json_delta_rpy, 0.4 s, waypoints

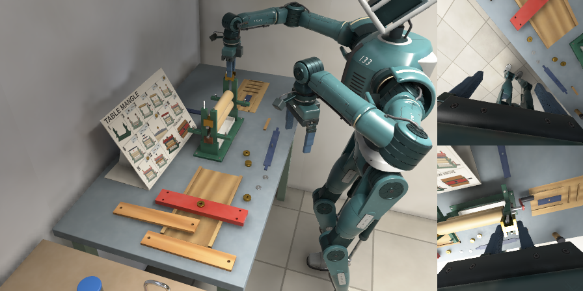R 551 -234 242, 0 -1 -100, -26 -97 1, 29. L 337 291 305, 1 0 -100, 34 -94 0, 110. Base. Camera 504 1197 952, 5 -79 -61, -100 -7 0

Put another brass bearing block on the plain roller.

{"right": {"position": {"x": -1.1, "y": 1.0, "z": -49.0}, "rotation": {"roll": 0.0, "pitch": 0.1, "yaw": 0.0}, "grip": 0.17}, "left": {"position": {"x": -0.3, "y": -0.1, "z": 0.3}}, "base": {"forward": 0.0, "left": 0.1, "turn_left": 0.0}}
